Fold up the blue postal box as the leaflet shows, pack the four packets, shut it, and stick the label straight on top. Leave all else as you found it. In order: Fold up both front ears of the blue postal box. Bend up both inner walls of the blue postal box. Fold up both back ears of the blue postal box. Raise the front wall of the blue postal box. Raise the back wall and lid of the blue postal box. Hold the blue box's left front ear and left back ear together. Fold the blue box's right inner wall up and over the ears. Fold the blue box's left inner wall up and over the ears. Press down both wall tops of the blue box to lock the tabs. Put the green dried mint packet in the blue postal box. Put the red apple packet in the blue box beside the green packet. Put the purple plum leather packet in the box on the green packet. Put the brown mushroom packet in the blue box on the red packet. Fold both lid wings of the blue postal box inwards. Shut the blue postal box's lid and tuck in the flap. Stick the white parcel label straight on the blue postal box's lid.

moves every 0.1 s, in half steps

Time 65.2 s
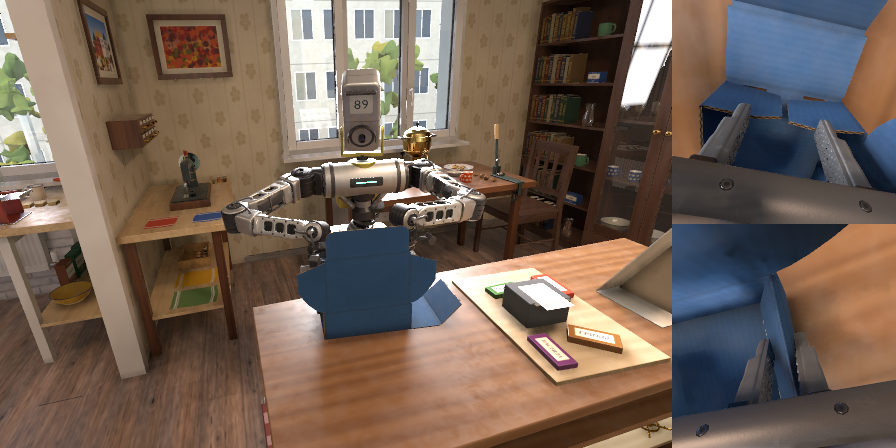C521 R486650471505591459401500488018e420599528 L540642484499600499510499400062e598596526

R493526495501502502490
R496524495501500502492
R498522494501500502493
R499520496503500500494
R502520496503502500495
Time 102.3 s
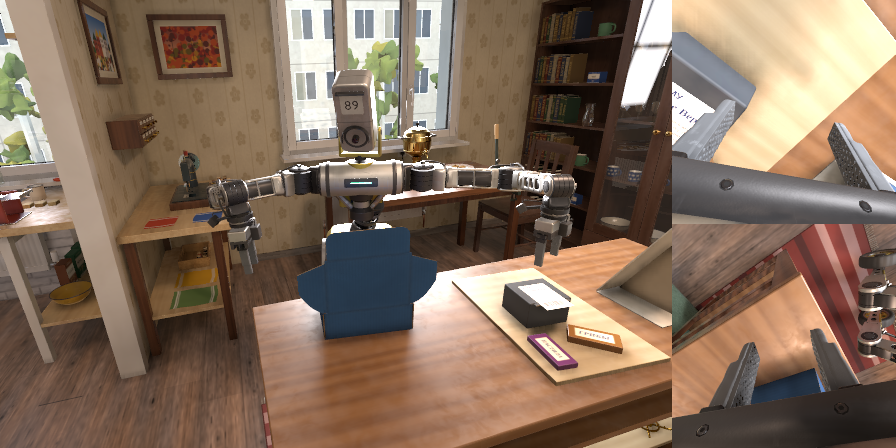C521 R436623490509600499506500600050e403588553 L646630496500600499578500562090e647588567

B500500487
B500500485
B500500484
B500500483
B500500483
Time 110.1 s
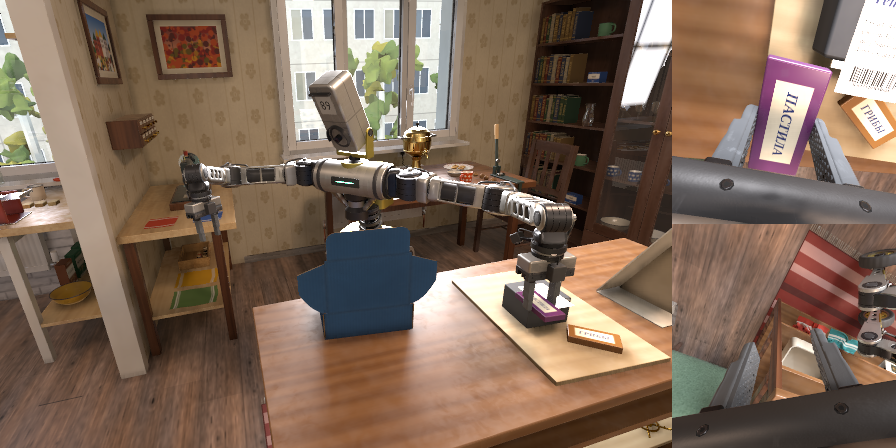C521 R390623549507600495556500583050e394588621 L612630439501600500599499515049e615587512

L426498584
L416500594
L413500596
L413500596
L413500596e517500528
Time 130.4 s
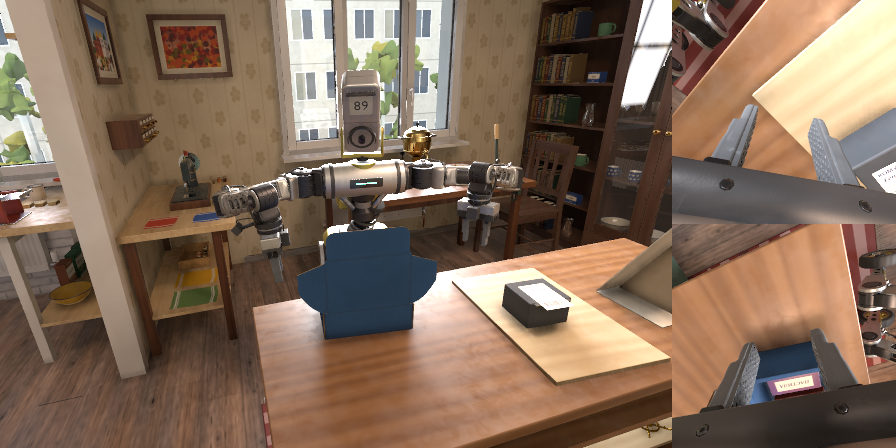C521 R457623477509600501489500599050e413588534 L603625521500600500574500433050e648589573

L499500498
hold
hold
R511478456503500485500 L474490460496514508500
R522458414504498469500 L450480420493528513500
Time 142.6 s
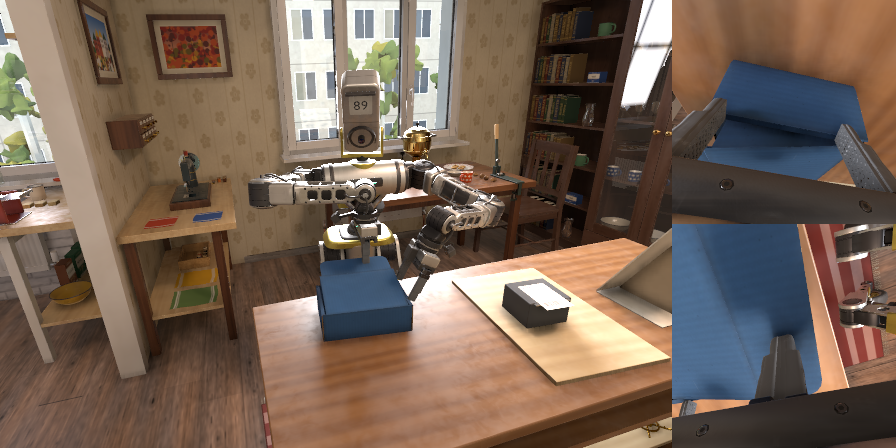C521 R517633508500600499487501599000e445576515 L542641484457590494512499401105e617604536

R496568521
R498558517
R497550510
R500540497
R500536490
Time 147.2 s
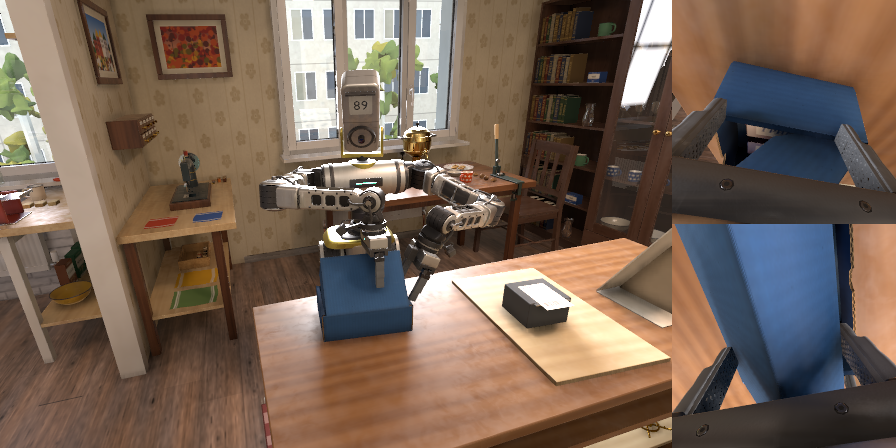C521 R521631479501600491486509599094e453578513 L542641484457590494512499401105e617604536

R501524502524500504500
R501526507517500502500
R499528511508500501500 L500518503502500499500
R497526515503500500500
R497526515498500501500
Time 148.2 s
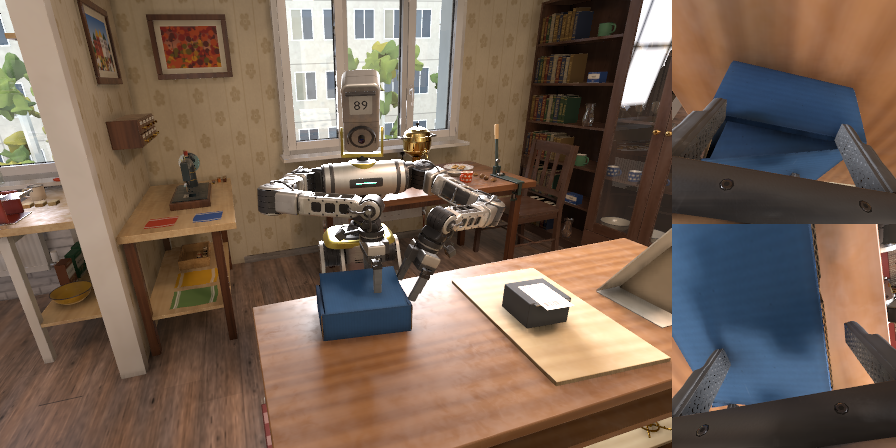C521 R520637489500600499487501599110e452580513 L542641484457590495512500401105e617605536

R497518515
R499520508
R500520503
R500514500 L500510500
R500480500 L505476496502498496500
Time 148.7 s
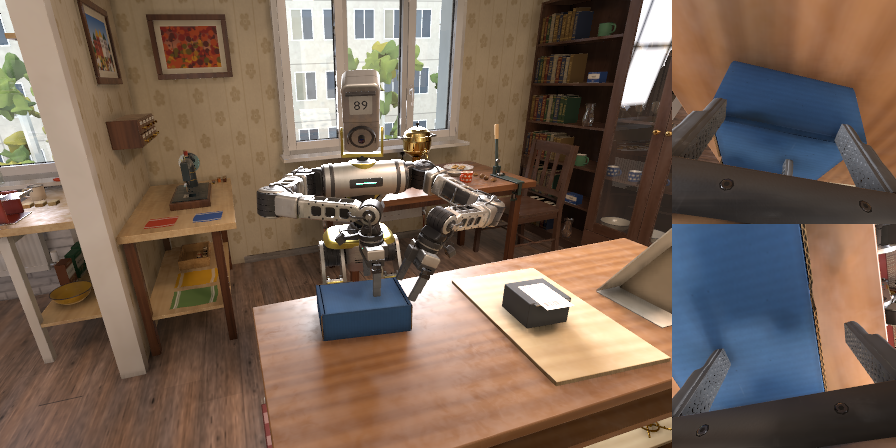C521 R520641491500600500487500599110e451582513 L542641484457590495512500401105e617605536

R496448495501498502460 L508440494500496497500
R473446473500500500460 L503442495
R449468451500500500460 L502476499
R435482439502500499460
R433484438500500500461e472492509
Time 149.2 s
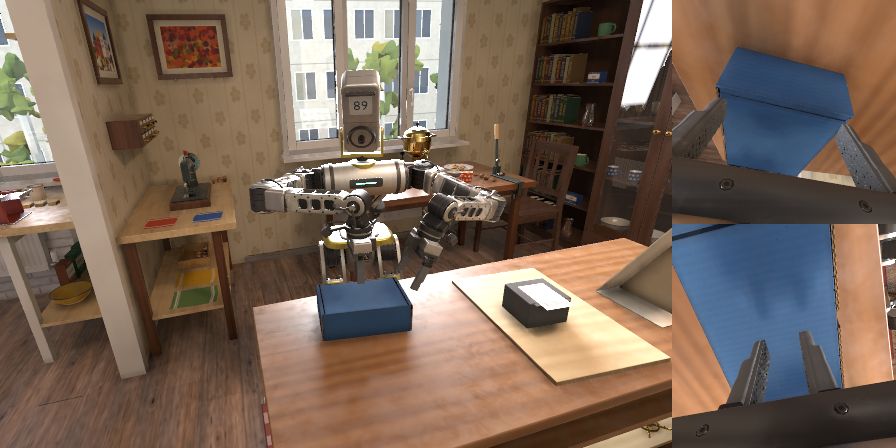C521 R509631480500600501486500599020e446579514 L543633483458591494514500401105e617600534

R435484439e475492510
R436484438e481496508
R435484439e488496504
R438484444e494496502
R462490464e498496501
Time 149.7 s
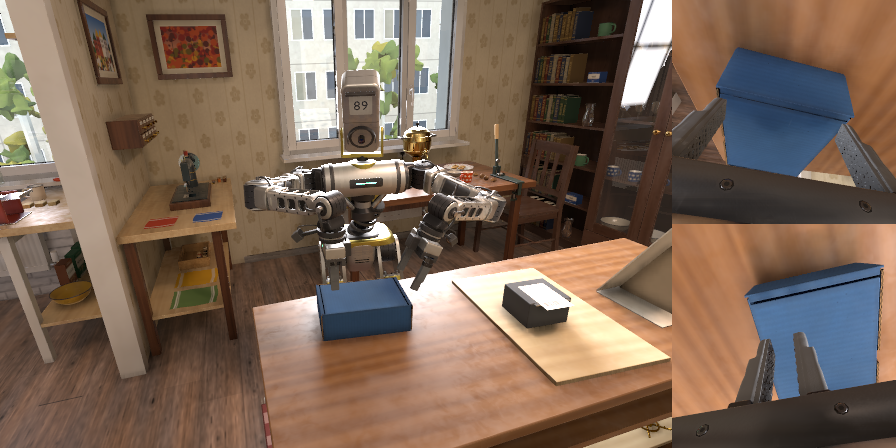C521 R492626465500600500486500599020e442578516 L543633483458591494514500401105e617600534

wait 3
R500500500
hold
hold
R501500502
hold
hold
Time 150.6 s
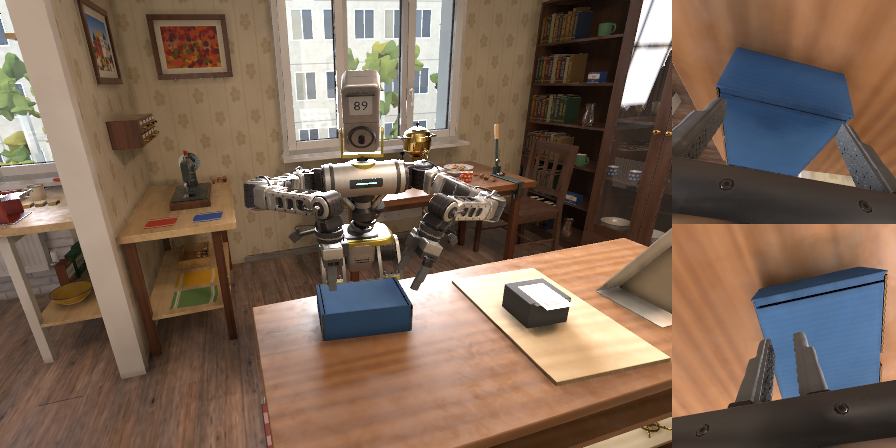C521 R492626464500600500486500599020e442577516 L543633483458591494514500401105e617601534

hold
R525492506500494500500 L545486525510480500460
R549484510500488500500 L589472552518462501460
R561478513500486500500 L615468565520456500460e591482574
R558480513500486500500 L612474568519456495481e586476580
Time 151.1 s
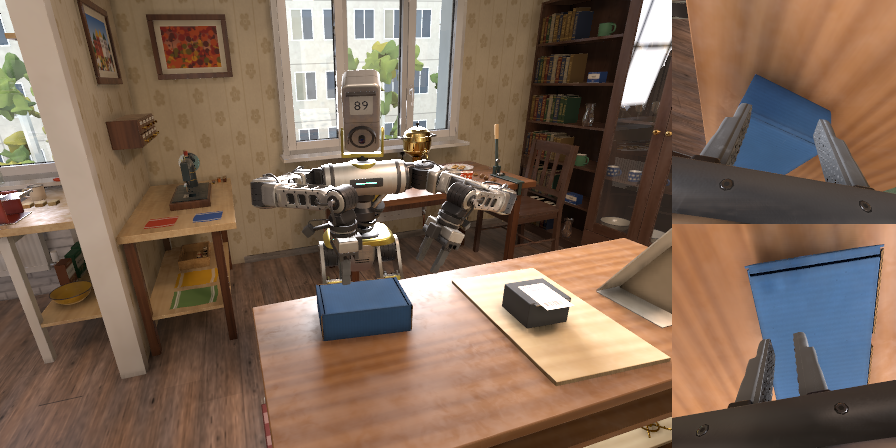C521 R500623466500600500480500598020e447576515 L558628492459591494534509407061e629599544

R555484512500486500500 L610480569517454492500
R558484513500486500500 L612486572516454488500
R558480513500486500500 L614492574513452485500
R558482513500486500500e543486497 L613498576514452482500
R557482511500486500500e544486498 L611504580514450479500
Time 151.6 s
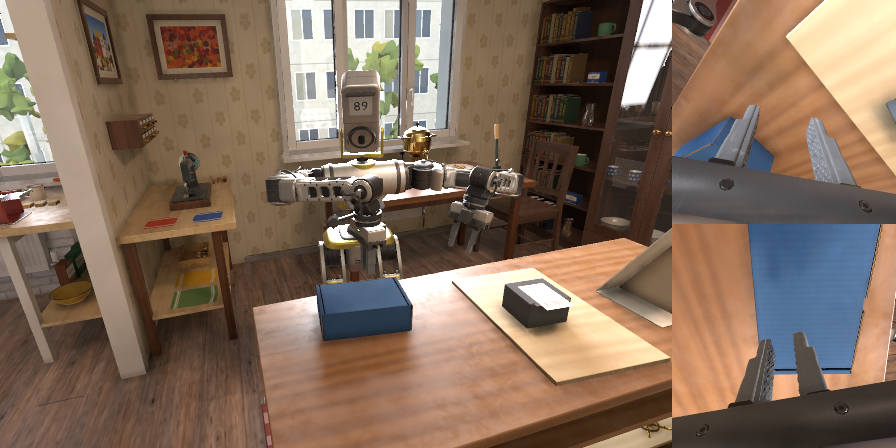C521 R515618470500600500467500594020e458573513 L587625511473596491572513431046e646593569

R554482511500486500500e543490499 L603506577511452479500
R533490507e528494501 L564504549507470487500
L524500517
R499502498 L503500500503498498500
L500500500
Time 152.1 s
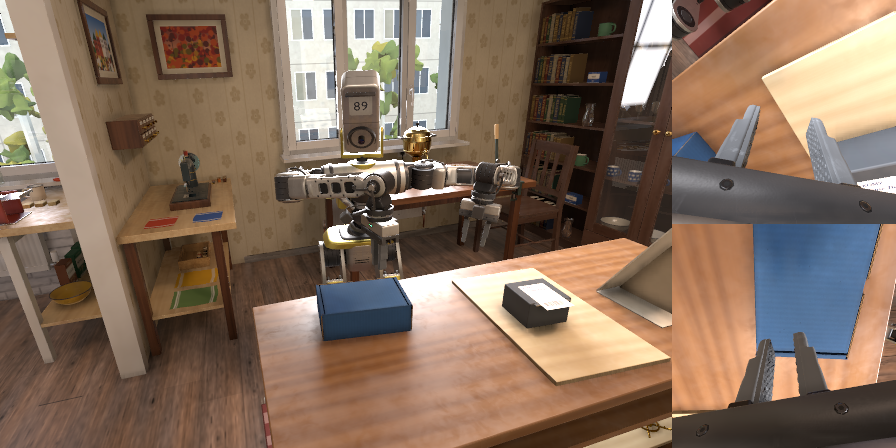C521 R523616471500600500461500592020e465572513 L601626521485599492586509451046e651591582

hold
hold
B500500498
B500500496
B500500494
B500500491
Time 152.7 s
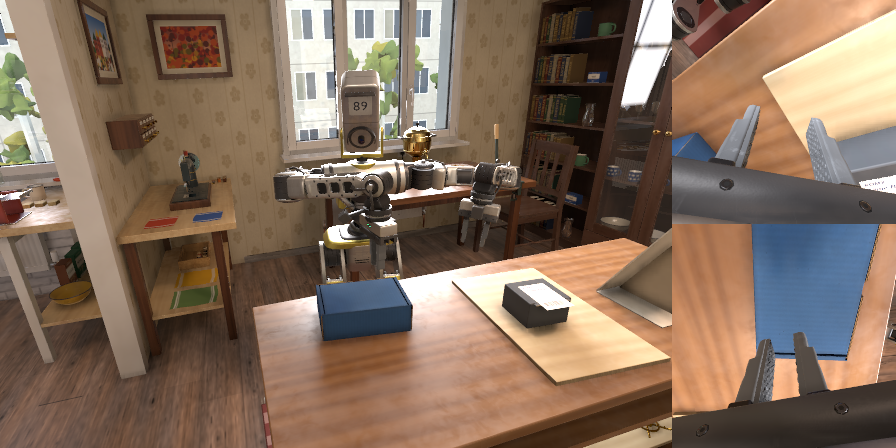C521 R521616471500600500462500593020e464572513 L601626520485599492586509450046e650591580

B500500489
B500500487
B500500486
B500500484
B500500483
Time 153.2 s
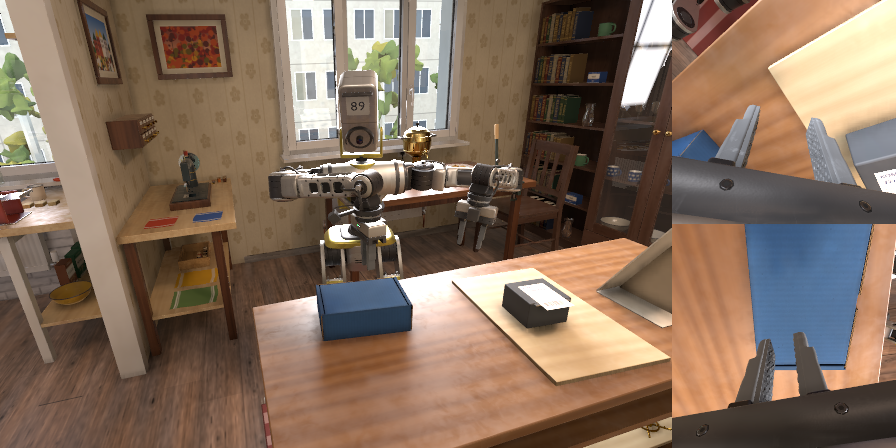C521 R515616471500600500467500594020e459572516 L596626517485599493583509445046e649591574

B500500483
B500500483
B500500484
B500500485
B500500486
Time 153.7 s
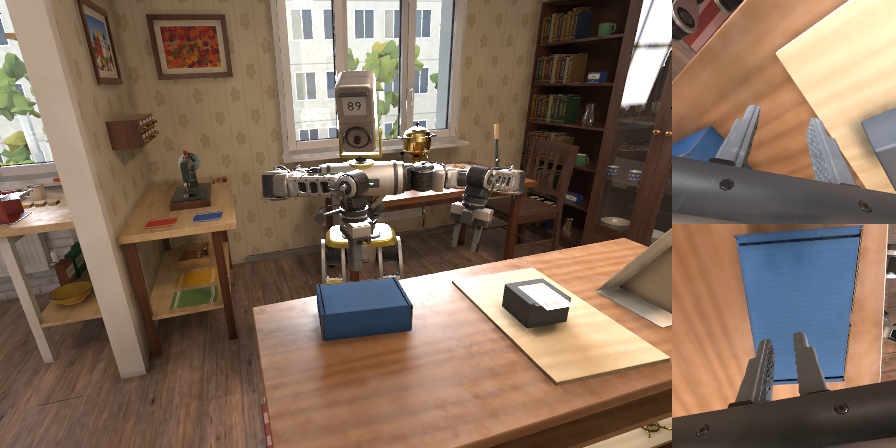C521 R507616472500600500473500596020e454572520 L591626512484599494580509440046e647591566

B500500487
B500500489
B500500492
B500500495
B500500497
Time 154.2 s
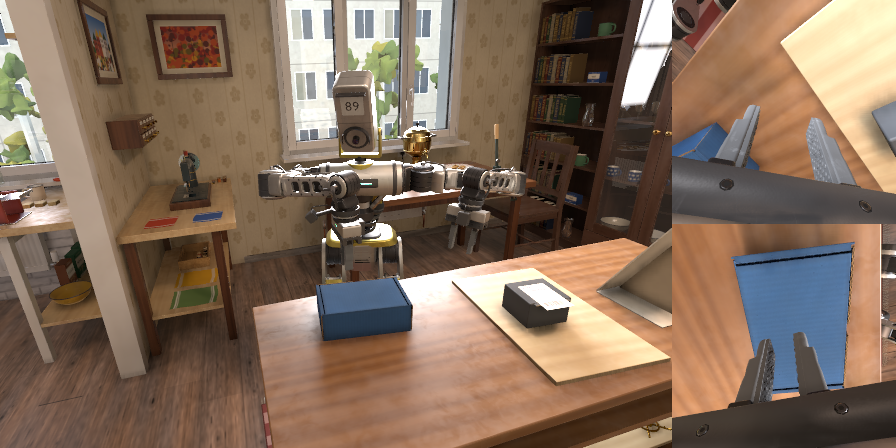C521 R502616472500600500476500597020e451572523 L588626510484599494578509438046e646591562

hold
B500500498
B500500496
B500500494
B500500492
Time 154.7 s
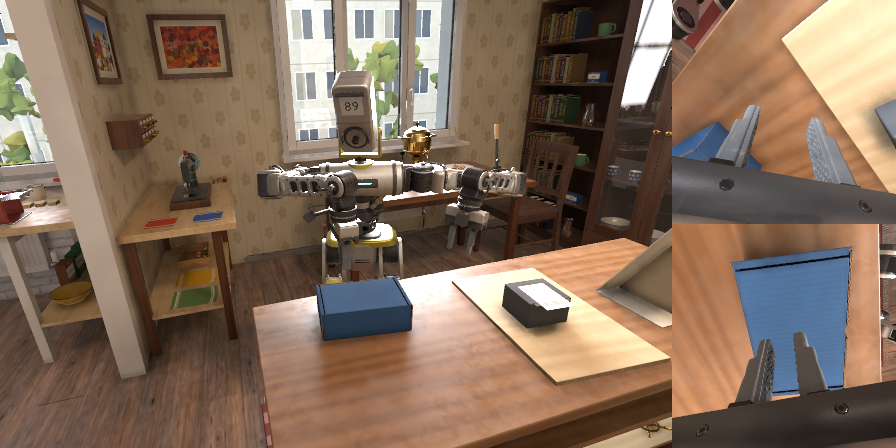C521 R500616473500600500477500597020e450572523 L586626509484599495577509437046e645591560

B500500490
B500500488
B500500487
B500500486
B500500485
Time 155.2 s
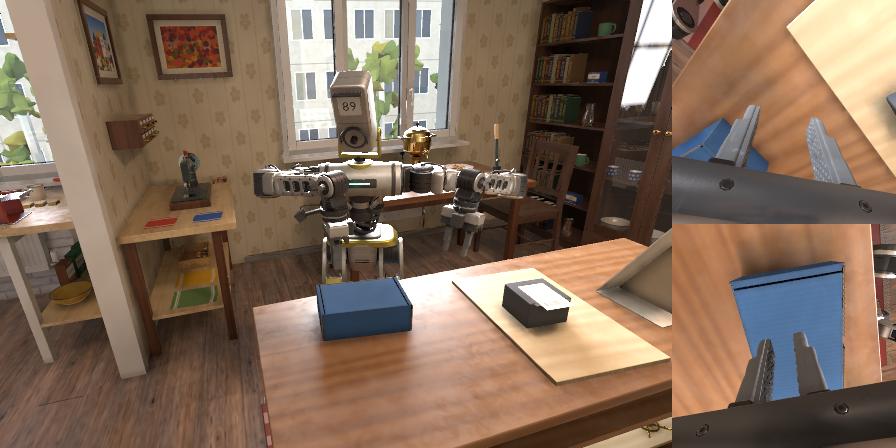C521 R495616474500600500482500598020e447572527 L582626506484599495574509433046e643591555

B500500484
B500500483
B500500482
B500500482
B500500483
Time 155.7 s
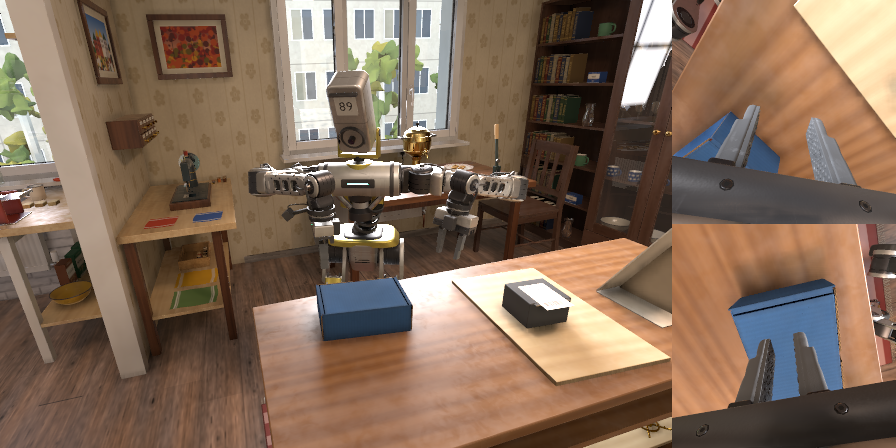C521 R486616476500600500488500599020e442572532 L576626502484599496569509429046e640591547

B500500483
B500500484
B500500485
B500500486
B500500487
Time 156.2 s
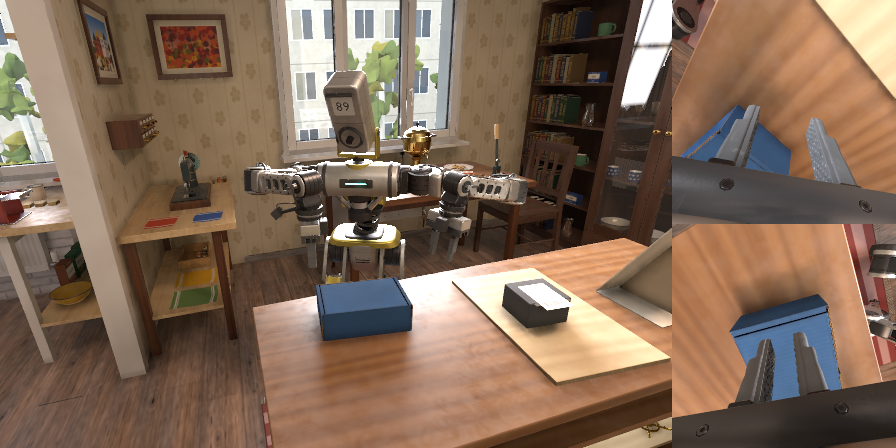C521 R479616478500600500494500600020e438572536 L570626499483599497565509425046e636591540

B500500488
B500500490
B500500492
B500500494
B500500496
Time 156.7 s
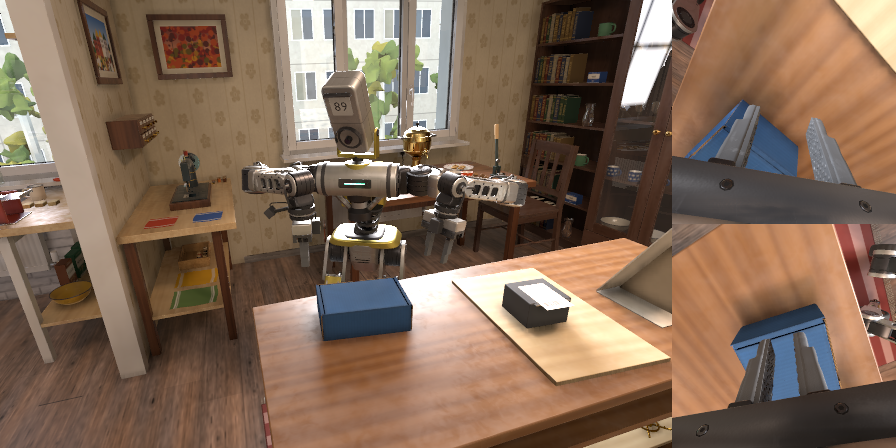C521 R475616479500600500497500600020e436572539 L566626498483599498563509423046e634591536

hold
B500500496
B500500488
B500500476
R498500501 B500500465
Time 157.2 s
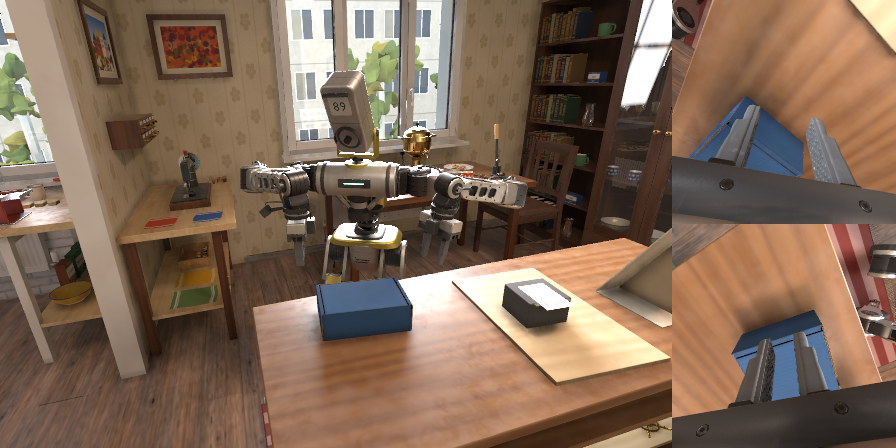C521 R471616481500600500500500600020e433572543 L563626496483599498560509421046e631591532

L497500500 B500500455
R497500500 B500500446
R497500500 B500500438
R498500501 B500500431
L499500498498502501500 B500500426
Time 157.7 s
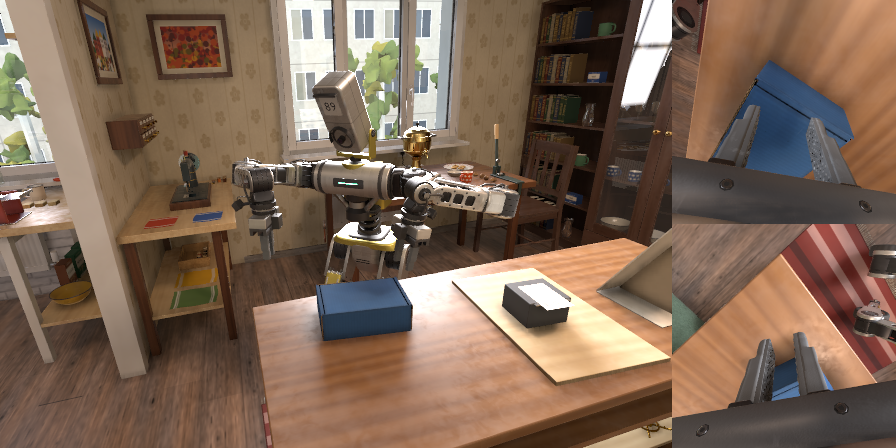C521 R445616495500600500522500598020e422572562 L538626490483599502542509410046e614591510

B500500422
L500500500500500500500 B500500421
R498500501 B500500420
B500500421
B500500424
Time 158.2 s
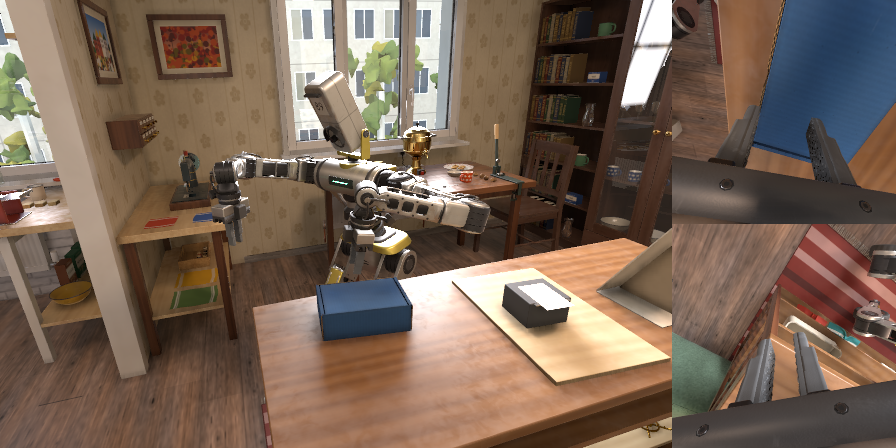C521 R419616519500600500547500588020e414572593 L508626489484599506516509402046e582591487

B500500429
R502500499 B500500435
B500500443
B500500452
R502500499 B500500461
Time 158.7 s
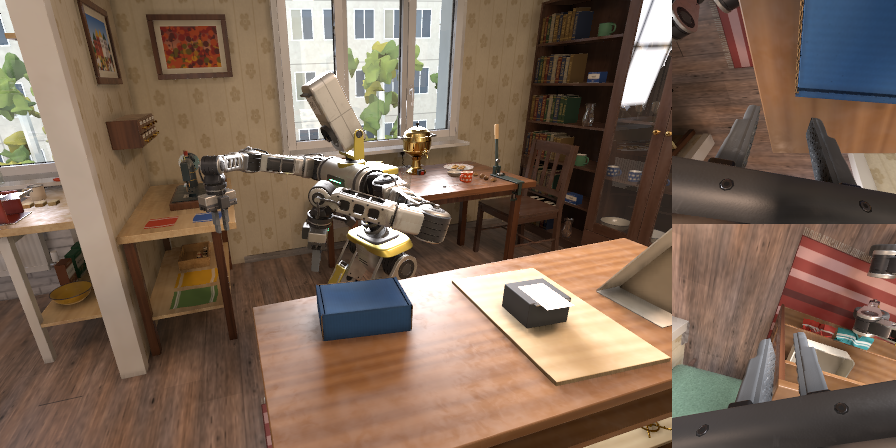C521 R401616548500600500568500573020e415572618 L479626496487599510490509401046e554591476

B500500471
L502500499 B500500482
R500500497 L504500499
hold
hold
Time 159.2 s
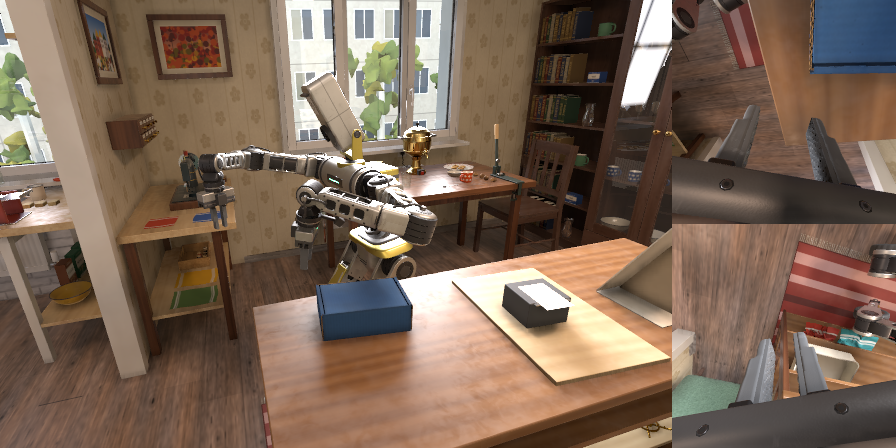C521 R398616555500600500572500569020e416572624 L473626499487599511484509402046e547591475

R500500500
hold
hold
L544500465497480492500
L587500432492458486500
L612500422489450483500
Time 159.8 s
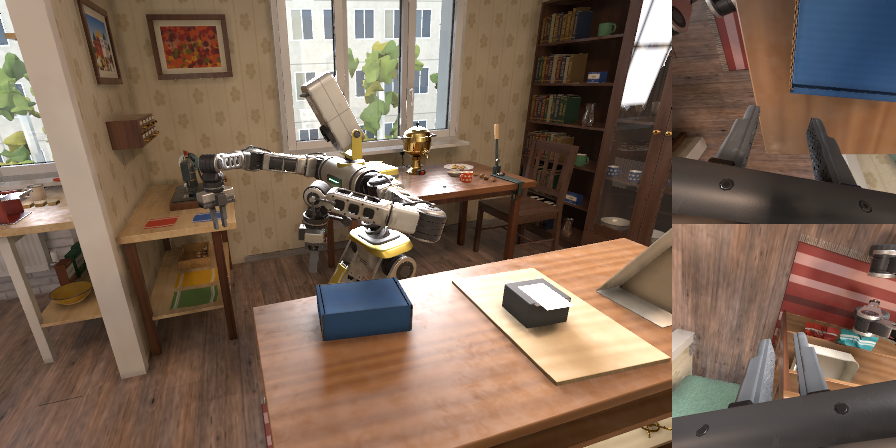C521 R398616555500600500572500569020e416572624 L482626492491599507499506400046e556589477

L615500430487450480500
L619500437484448477500
L625500445483446472500
L631502453482446471500
L633502459482446468500
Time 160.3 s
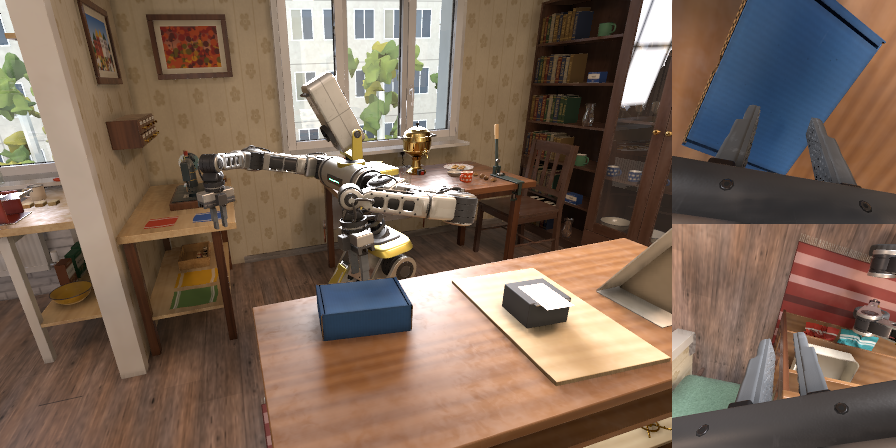C521 R398616555500600500572500569020e416572624 L514626476512599493546488412046e578583488

L634504463481444466500e555458551
L634504466480442465500e542430553
L634502466479442463500e526406553
L632500465476442463500e504396548
L630496462474444464500e492414535
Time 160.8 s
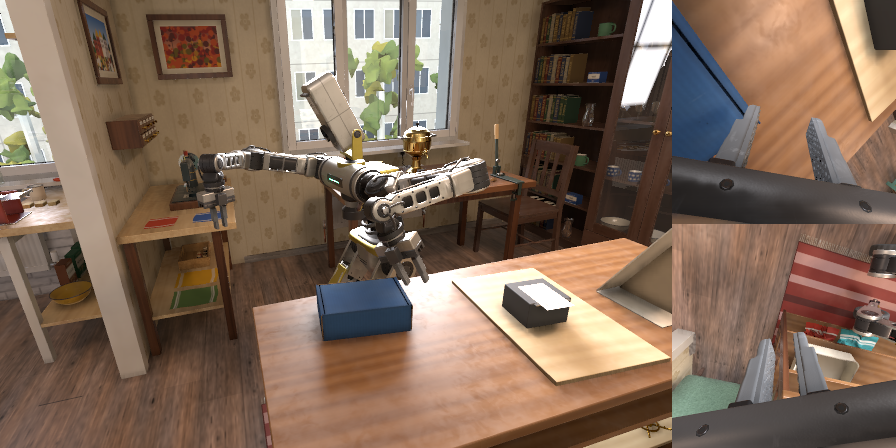C521 R398616555500600500572500569020e416572624 L550627466548587491574455451046e588564502

L626492457474446467500e490448520
L624492451472446468500e491478505
L623494449472446468500
L620494449473448465500
L619498450474448464500
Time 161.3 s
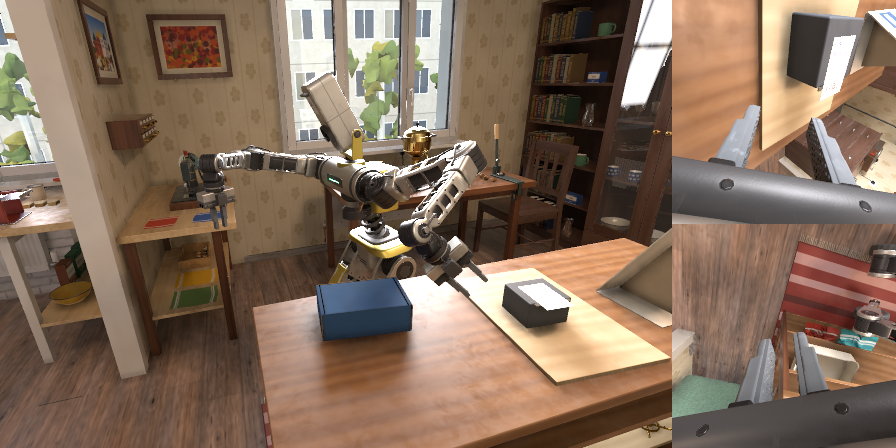C521 R398616555500600500572500569020e416572624 L584625454574567503567426504046e584557503

L615506455475446461500
L610516462475442459500
L594526477478442456500
L576536494481442456500
L555544512485444456500
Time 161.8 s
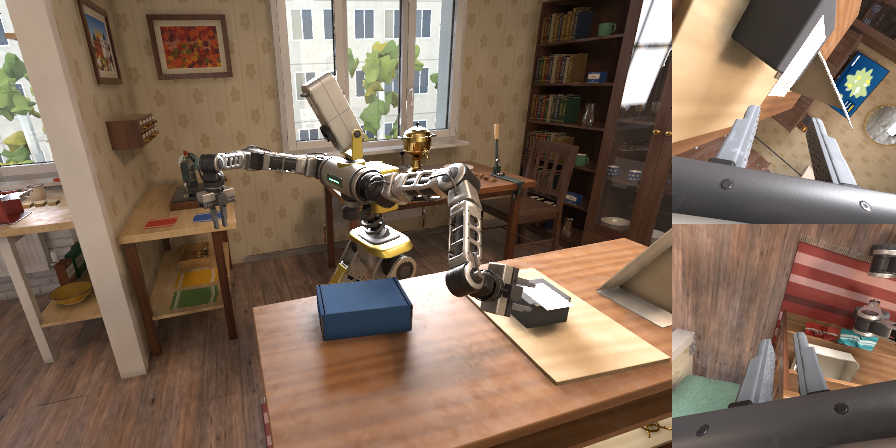C521 R398616555500600500572500569020e416572624 L611629446585540535521414546046e576571488

L537546524489448457500
L516534520493466472500
hold
hold
hold
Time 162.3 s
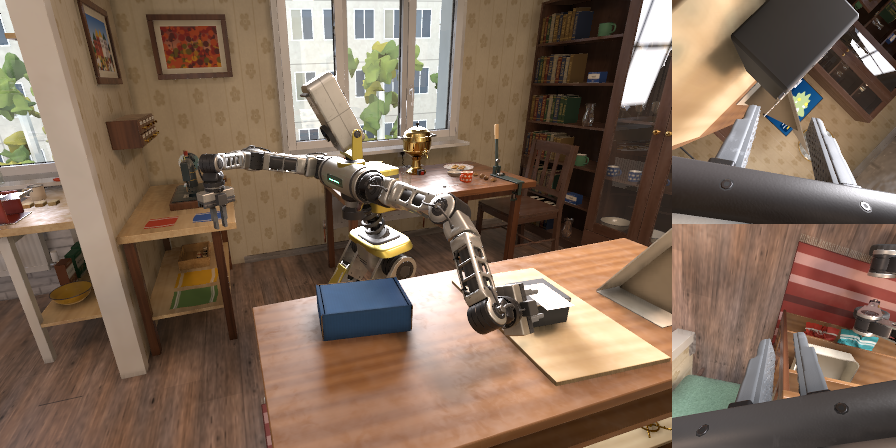C521 R398616555500600500572500569020e416572624 L616635450580525555490415552046e569586482

hold
hold
hold
L500502500
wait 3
L520506502
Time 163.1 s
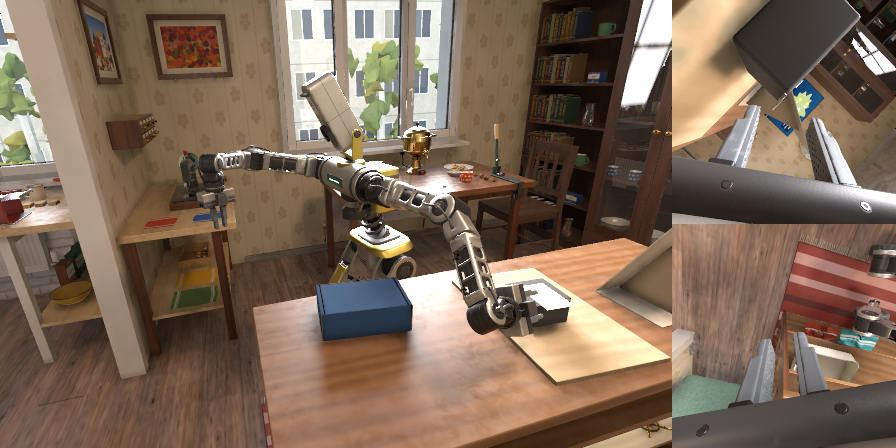C521 R398616555500600500572500569020e416572624 L616635450580525555491415552046e569586482

L541512506
L554512511
L559506510
L556500510
L546500507
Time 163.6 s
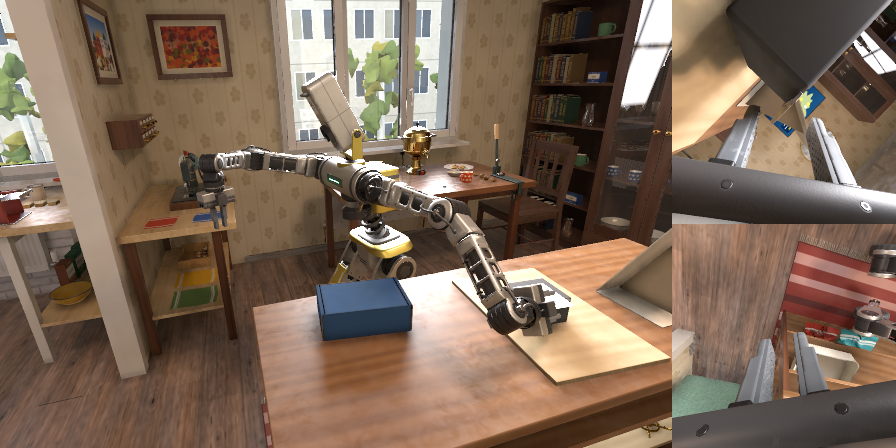C521 R398616555500600500572500569020e416572624 L628637452580525555491415552046e569587482

L527500505
L508500501
hold
L499500498500500500460
L499500498500500500460
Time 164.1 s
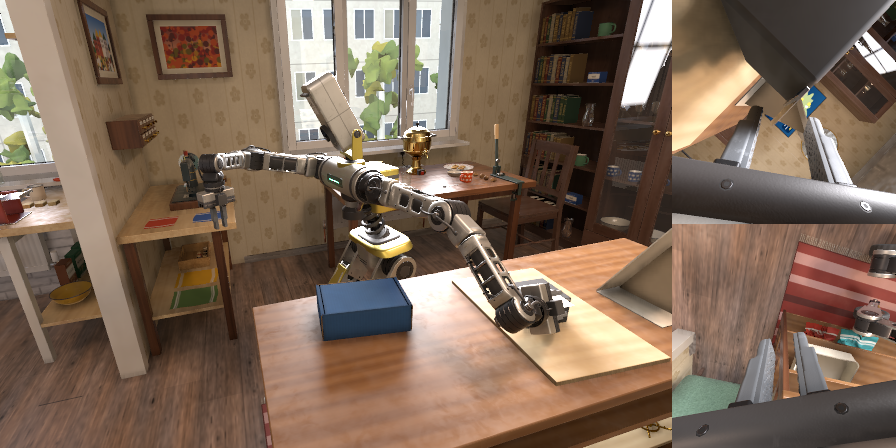C521 R398616555500600500572500569020e416572624 L633637452580525555491415552025e569588482

L500500500500500500475
hold
L500510503
L500508497
L501492494
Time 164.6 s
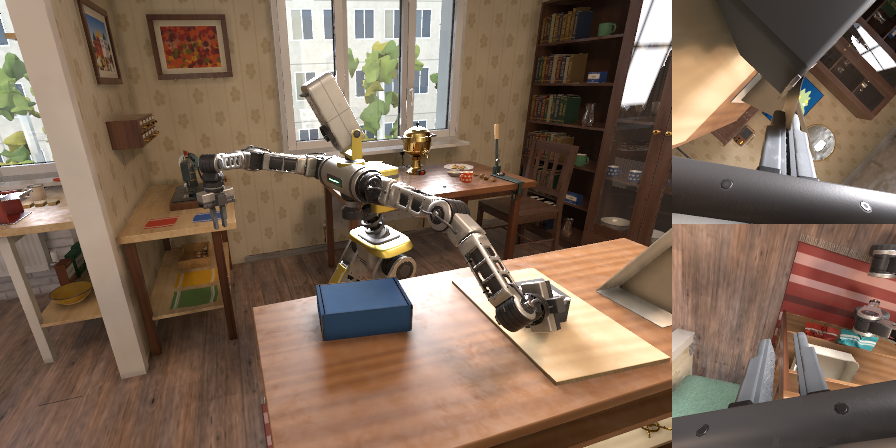C521 R398616555500600500572500569020e416572624 L633635452580523555490415551000e569588482

L501462489
L503428485
L496410488
L491410492
L493444495
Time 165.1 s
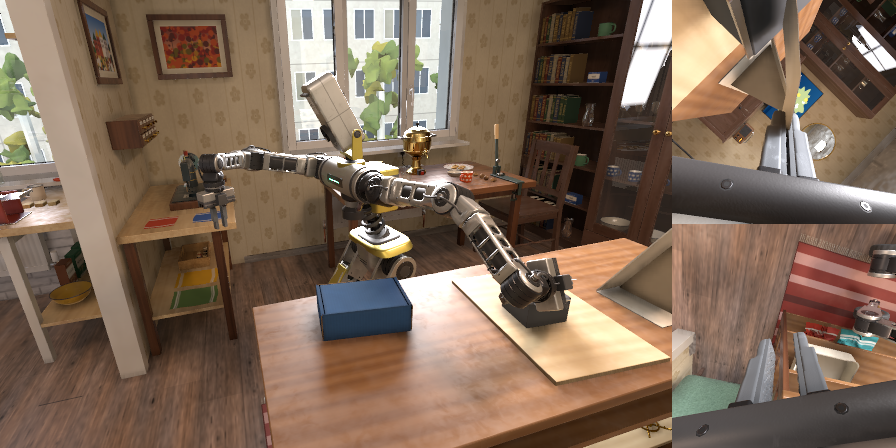C521 R398616555500600500572500569020e416572624 L632617449580525555491415552000e572577485

L499480498
hold
hold
L469494451502528499500
L438490401499556498500
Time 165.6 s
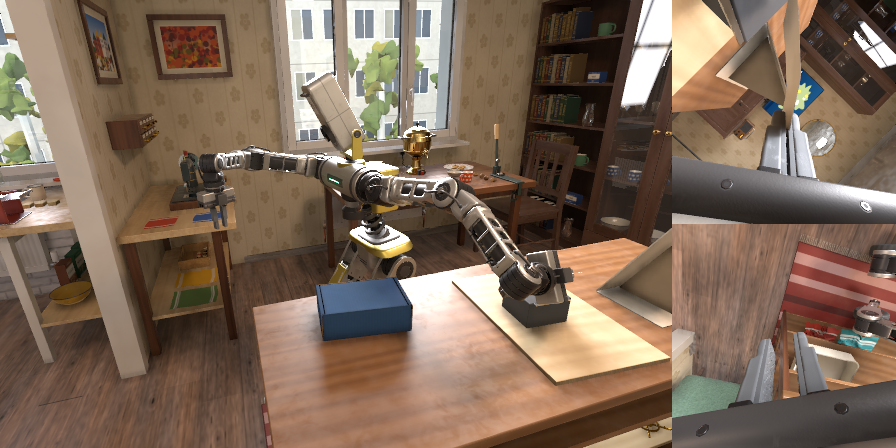C521 R398616555500600500572500569020e416572624 L630614446584525549495415552000e572575485

L416488383497566500500
L410490388497566500500
L402494394500564500500
L392496402500562500500
L386498409500560500500
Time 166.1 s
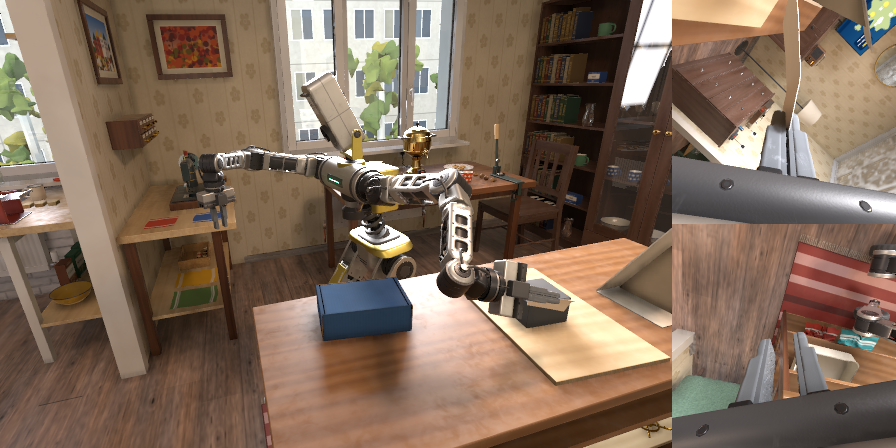C521 R398616555500600500572500569020e416572624 L605612417597526494525416547000e569571485

L379500417498558501500
L374500426498558501500
L367500434500556500500
L364500444500556500500
L362502453498554501500
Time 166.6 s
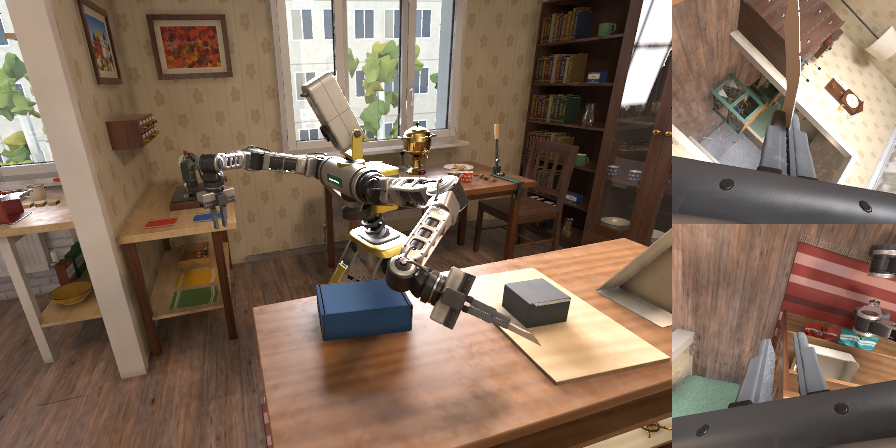C521 R398616555500600500572500569020e416572624 L571611398581526447546416529000e567574483

L358502464498554501500
L354502472500552500500
L353502481500552500500
L353504491500552500500
L353502501498552501500
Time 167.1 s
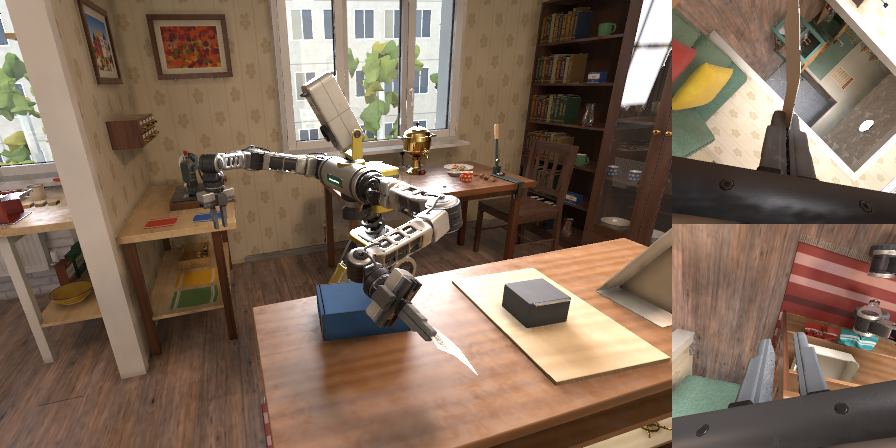C521 R398616555500600500572500569020e416572624 L533611392548526416555417505000e565587480

L352502509498550501500
L352502519500550500500
L353502529500550500500
L357500538500550500500
L360502549501548502500
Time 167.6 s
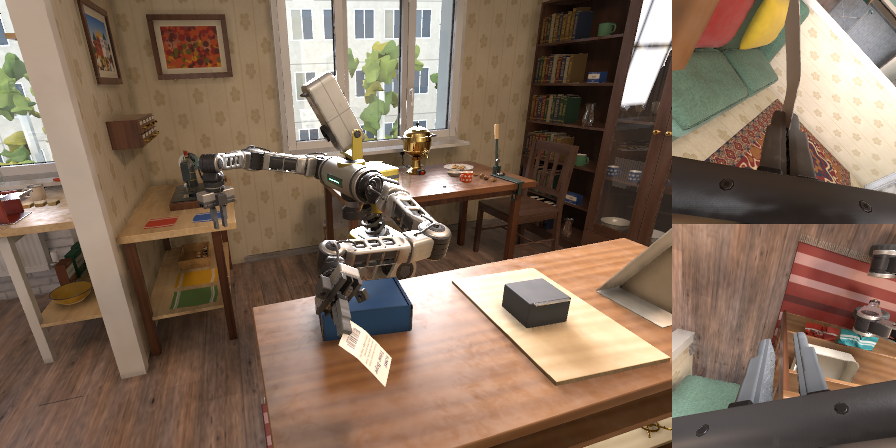C521 R398616555500600500572500569020e416572624 L494611398506526404552417481000e557604479

L365502558501548502500
L367502564498548501500
L373502572498548501500
L378504581501548502500
L385502590501548502500
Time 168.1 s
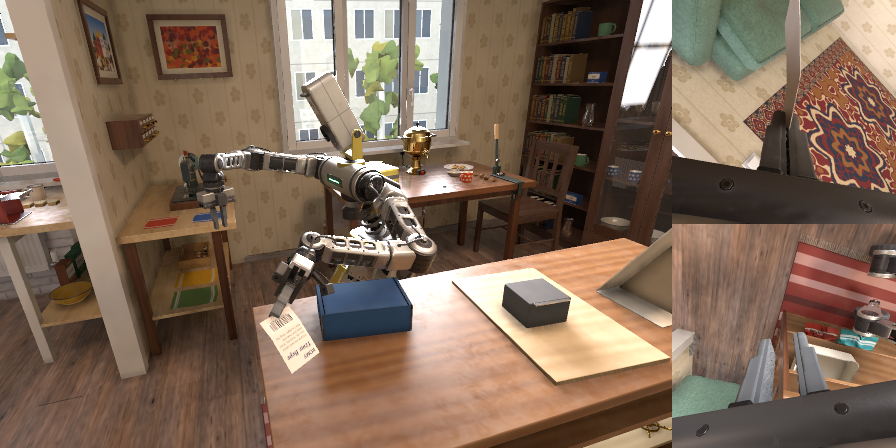C521 R398616555500600500572500569020e416572624 L463612414469526409541417462000e548613479

L390502596500546500500
L397502601500546500500e473514501
L402502608501546502500
L412502615501548502500
L420502621502548499500
